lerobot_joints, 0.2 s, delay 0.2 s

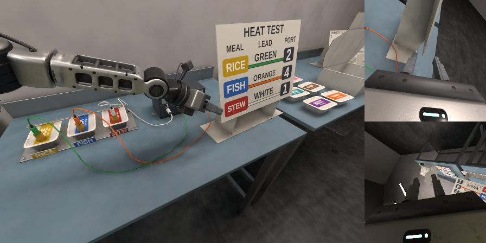R joints -54 35 136 135 -77 94 144, 123 -503 342, 81 -40 -42, 3 75 -66, 32. L joints 107 44 -115 106 90 -17 -149, 533 45 160, 48 -69 -53, -65 -69 31, 41. Torso joints 415. Base. Head 17 38. Camera 123 25 421, 75 23 -61, 29 -96 0
{"right_j1.pos": -54.0, "right_j2.pos": 34.9, "right_j3.pos": 136.0, "right_j4.pos": 134.8, "right_j5.pos": -77.3, "right_j6.pos": 93.9, "right_j7.pos": 143.6, "right_grip.pos": 29, "left_j1.pos": 106.8, "left_j2.pos": 44.0, "left_j3.pos": -114.7, "left_j4.pos": 105.9, "left_j5.pos": 89.8, "left_j6.pos": -17.0, "left_j7.pos": -148.9, "left_grip.pos": 37, "t1.pos": 414.8, "forward.pos": 0.0, "left.pos": 0.0, "turn_left.pos": 0.0, "pan.pos": 16.9, "tilt.pos": 37.9}

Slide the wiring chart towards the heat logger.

{"right_j1.pos": -54.0, "right_j2.pos": 34.9, "right_j3.pos": 136.0, "right_j4.pos": 134.8, "right_j5.pos": -77.3, "right_j6.pos": 93.9, "right_j7.pos": 143.6, "right_grip.pos": 29, "left_j1.pos": 104.3, "left_j2.pos": 39.4, "left_j3.pos": -114.7, "left_j4.pos": 101.8, "left_j5.pos": 86.5, "left_j6.pos": -15.4, "left_j7.pos": -145.6, "left_grip.pos": 23, "t1.pos": 414.8, "forward.pos": -0.2, "left.pos": 0.0, "turn_left.pos": 0.0, "pan.pos": 16.9, "tilt.pos": 37.9}
